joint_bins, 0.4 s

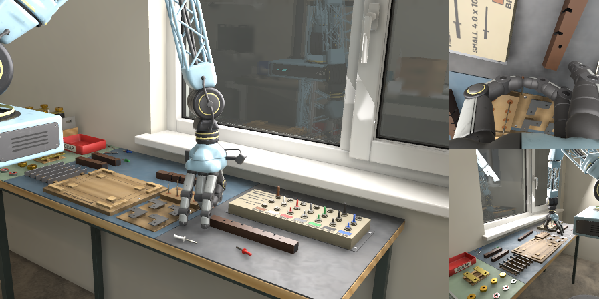R joints 23 43 -10 125 11 10 130, 488 -291 24, -2 -9 -100, -99 -17 3, 0, tips 0 -13 158, 30 95 176, 0 7 160, -30 94 177. Torso joints 513. Camera -449 -945 509, 80 53 -27, 55 -83 2

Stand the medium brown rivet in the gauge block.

118 119 108 154 124 53 111 0 128 128 128 128 128 128 128 128 128 128 128 128 128
